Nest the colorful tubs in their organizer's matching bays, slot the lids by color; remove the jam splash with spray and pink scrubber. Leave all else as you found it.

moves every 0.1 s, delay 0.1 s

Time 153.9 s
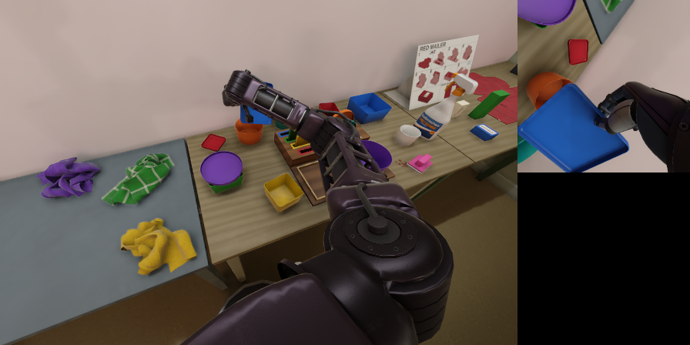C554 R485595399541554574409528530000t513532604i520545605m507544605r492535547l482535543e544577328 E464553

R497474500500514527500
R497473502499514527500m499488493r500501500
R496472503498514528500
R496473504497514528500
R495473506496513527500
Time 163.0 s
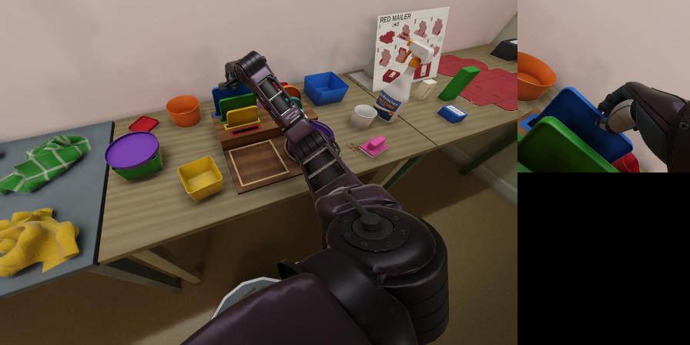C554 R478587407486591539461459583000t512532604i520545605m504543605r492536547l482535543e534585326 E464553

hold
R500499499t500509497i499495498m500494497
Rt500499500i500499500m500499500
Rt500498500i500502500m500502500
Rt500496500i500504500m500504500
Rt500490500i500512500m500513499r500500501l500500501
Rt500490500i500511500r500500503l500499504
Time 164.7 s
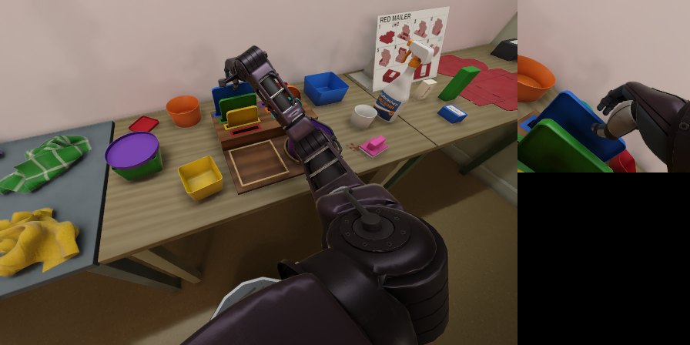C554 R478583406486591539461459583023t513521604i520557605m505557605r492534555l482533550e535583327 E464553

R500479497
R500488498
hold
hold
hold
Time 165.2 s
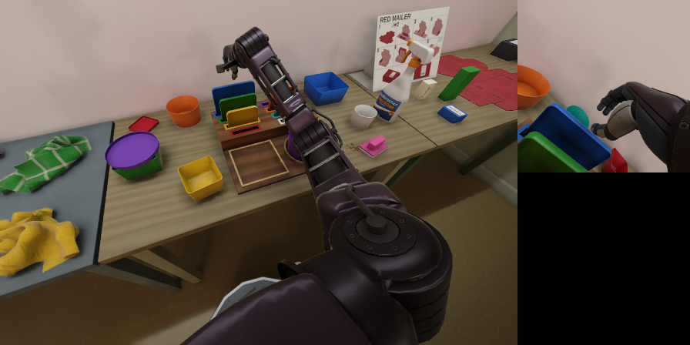C554 R479575405486591539461459583023t513521604i520557605m505557605r492534555l482532550e534579328 E464553

hold
B505502506
B517506518
B531512534
B543517547
B550520554
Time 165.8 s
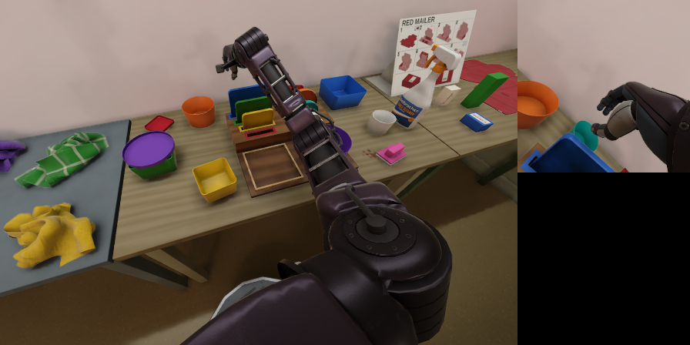C554 R478575405486591539461459582023t513521604i520557605m505557605r492534555l482533550e537580327 E464553

B551521556
B546519551
B537515542
B525510528
hold
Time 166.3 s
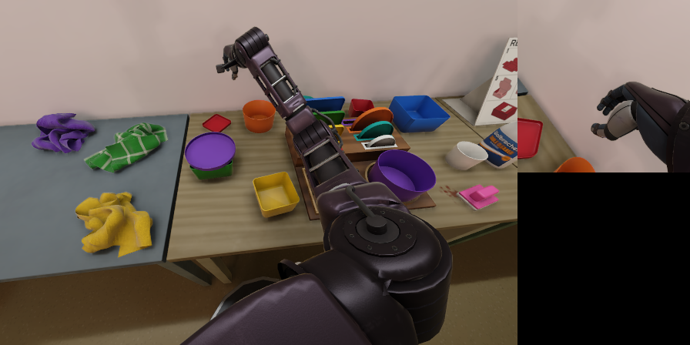C554 R479575405487591538461460583023t513521604i520557605m505557605r492534555l482533550e538579326 E464553

hold
hold
hold
hold
hold
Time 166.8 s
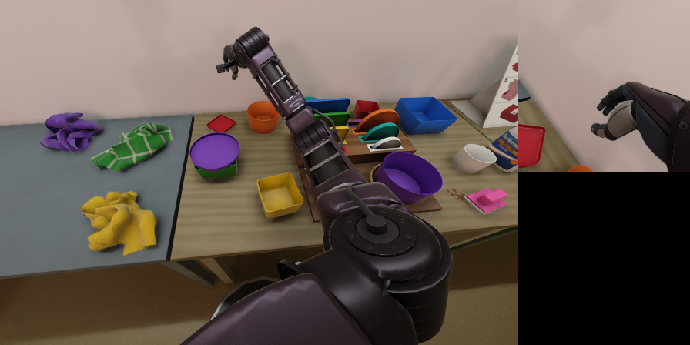C554 R478575405486591539461459583023t513521604i520557605m505557605r492534555l482533550e534580328 E464553

hold
hold
hold
hold
R498508497498496499500
R496518494496491499500
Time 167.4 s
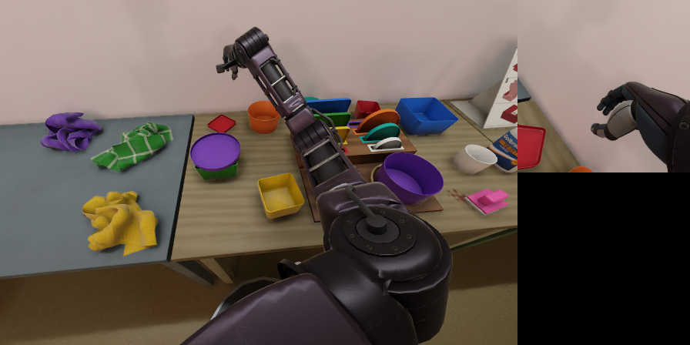C554 R479575405486591539461459583023t513521604i520557605m505557605r492534555l482533550e534579328 E464553

R494530492494486498500
R493537490492483497500
R491542489491480495500
R490544488491479495500
R490541489492481495500
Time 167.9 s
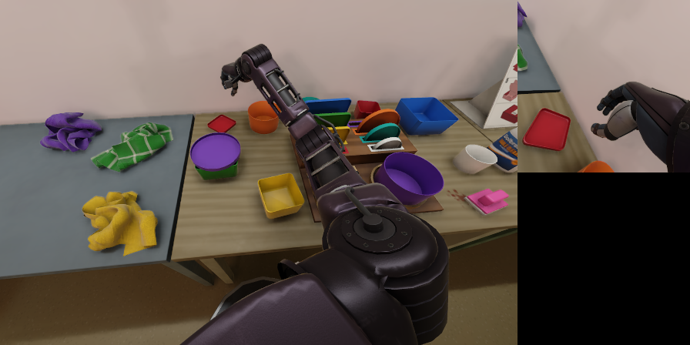C554 R475590401483595525441470575023t513521604i520557605m505557605r492534555l482533550e536582327 E464553

R492535490494484495500
R494525492496488496500
R496516494497492497500
R498508496
hold
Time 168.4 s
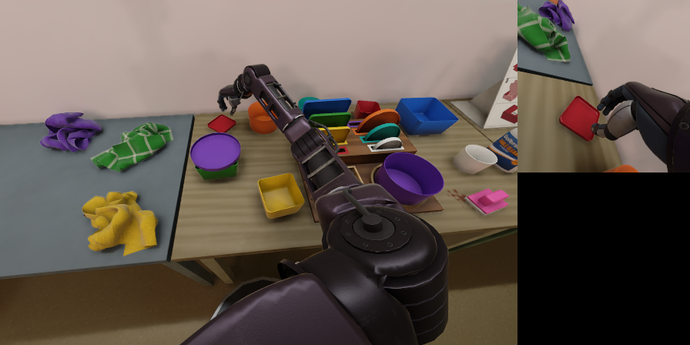C554 R472606397486598511422482560023t513521604i520557605m505557605r492534555l482533550e533584326 E464553

R500500499500499500500
R500499499
hold
hold
R499510499
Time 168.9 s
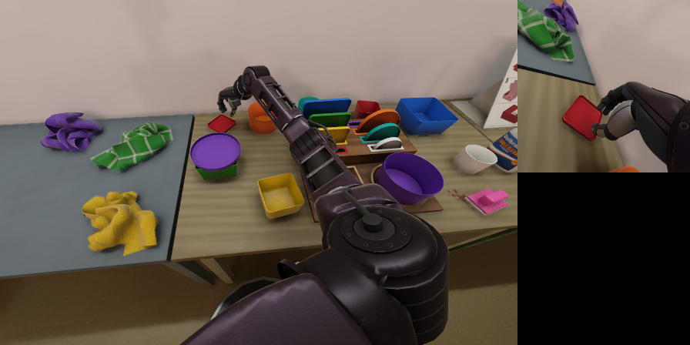C554 R472607397486599510421483558023t513521604i520557605m505557605r492534555l482533550e533584326 E464553

R499521499
R499530499500501500500
R499531499
R500527498
R500521498
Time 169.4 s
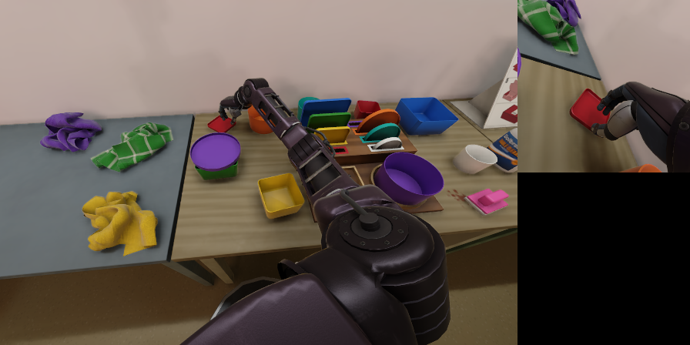C554 R471617397486599510421483559023t513521604i520557605m505557605r492534555l482533550e532587325 E464553

R500511499
hold
hold
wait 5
R500500499
R500502499
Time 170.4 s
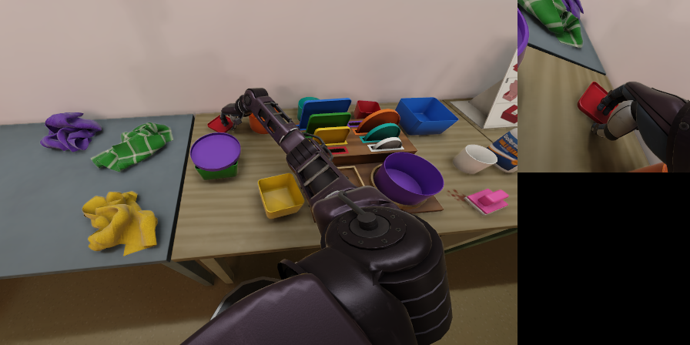C554 R472623397486599510421483559023t513521604i520557605m505557605r492534555l482533550e531589324 E464553

R500505499
R500506498
R500504498
R500499499
hold
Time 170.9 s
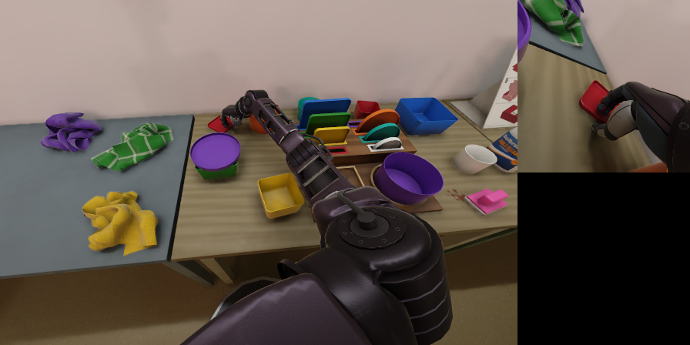C554 R472624397486598510421483559022t512522604i520557605m505557605r492534555l482533550e531590324 E464553

hold
hold
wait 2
R499499498t500504500i500496500m500495500
hold
Rt500504500i500496500m500495500
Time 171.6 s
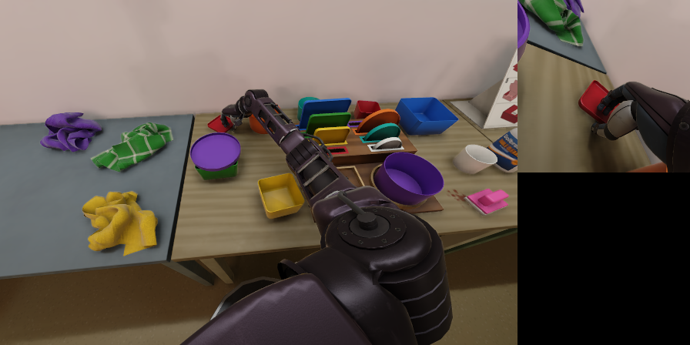C554 R472624397486599510421483559021t513522604i520556605m505556605r492534555l482533550e531590323 E464553

Rt500504500i500496500m500495500
R500500499501500500500t500504500i500496500m500495500
Rt500504500i500495500m500495500
Rt500504500i500495500m500495500
Rt500504500i500495500m500495500
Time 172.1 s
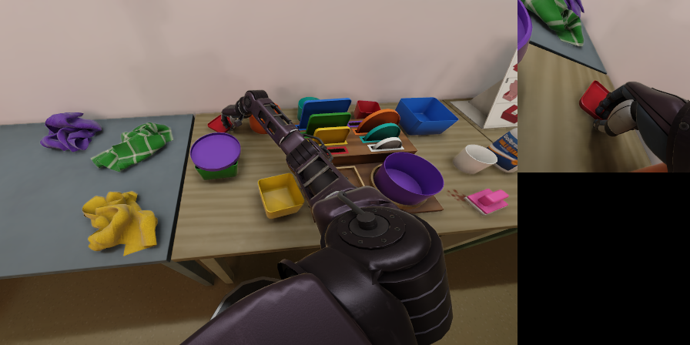C554 R471624397486598511421482559007t513529604i520549605m505548605r492534555l482533550e531590323 E464553

Rt500504500i500495500m500495500
Rt500502499i500499499m500499499
Rt500508497i499498498m500497497r500500499l500500499
Rt501513495i498496498m500495497r500500497l500500498
Rt501514495i498495498m500494497l501500498
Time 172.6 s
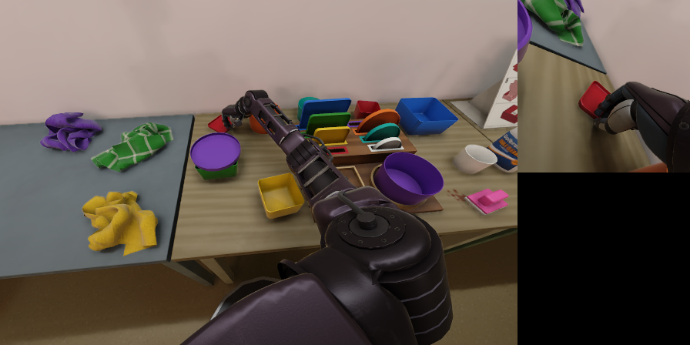C554 R472624397486598511421482559001t513531604i520545605m505544605r492534555l482533550e531590323 E464553

Ri499494498l501501498
Rm499493497r500500498l501501498
Rr500500498l500500498
Rr500500498l500500498
R500494499500499500500
R500484499r500500498l500500498
